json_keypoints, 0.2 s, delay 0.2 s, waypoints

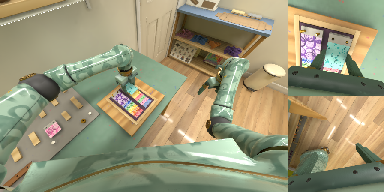R 439 -457 15, 0 0 -100, 0 -100 0, 110. L 486 42 77, 0 0 -100, 71 -71 0, 57. Base. Camera 144 -8 531, 51 -6 -86, -11 -99 0
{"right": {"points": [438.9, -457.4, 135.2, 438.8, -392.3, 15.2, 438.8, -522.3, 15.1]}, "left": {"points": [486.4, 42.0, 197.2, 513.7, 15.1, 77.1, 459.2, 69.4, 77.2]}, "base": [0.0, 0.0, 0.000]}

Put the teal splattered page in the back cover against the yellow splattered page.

{"right": {"points": [439.0, -457.4, 136.2, 438.9, -392.3, 16.2, 439.0, -522.3, 16.2]}, "left": {"points": [486.2, 41.9, 181.9, 510.4, 18.4, 62.0, 463.0, 65.9, 61.9]}, "base": [0.1, 0.0, 0.000]}
